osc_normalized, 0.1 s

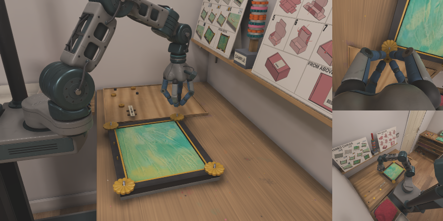R 523 67 101, 1 0 -100, -89 45 -1, 19, tips 0 -19 157, 19 0 157, 0 20 157, -20 0 157. Base. Camera 256 -844 520, 21 87 -44, 97 -23 1

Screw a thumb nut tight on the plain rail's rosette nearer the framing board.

[-0.001, -0.007, -0.045, 0.003, -0.002, 0.010, 0.94, 0.000, 0.000, 0.000, 0.000, 0.000, 0.000, 0.000, 0.000, 0.000, 0.000, 0.000, 0.000, 0.000, 0.000, 0.000]
